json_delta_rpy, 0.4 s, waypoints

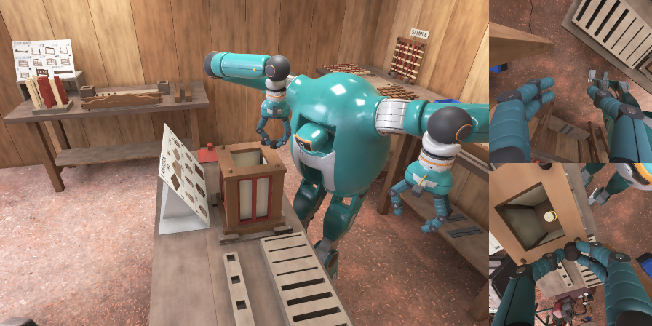R 350 -9 314, 0 0 -100, -65 76 0, 15, tips 0 -16 144, 12 16 145, -12 16 146. L 352 441 291, -1 0 -100, 1 -100 0, 49, tips 0 34 145, 12 -33 146, -12 -32 146. Base. Camera 989 567 766, -56 -63 -53, -75 67 -1

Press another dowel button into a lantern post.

{"right": {"position": {"x": -1.7, "y": 17.9, "z": -37.8}, "rotation": {"roll": 0.3, "pitch": -0.1, "yaw": 0.0}, "grip": 0.00, "thumb": {"thumb_x": 0.0, "thumb_y": 27.3, "thumb_z": -15.0}, "index": {"index_x": 0.0, "index_y": -22.5, "index_z": -9.7}, "middle": {"middle_x": 0.0, "middle_y": -23.5, "middle_z": -10.5}}, "left": {"position": {"x": 0.3, "y": -0.5, "z": 0.1}, "thumb": {"thumb_x": 0.0, "thumb_y": -0.2, "thumb_z": 0.1}, "index": {"index_x": 0.0, "index_y": 0.2, "index_z": -0.1}, "middle": {"middle_x": 0.0, "middle_y": -0.7, "middle_z": -0.1}}, "base": {"forward": 0.0, "left": 0.1, "turn_left": 0.0}}
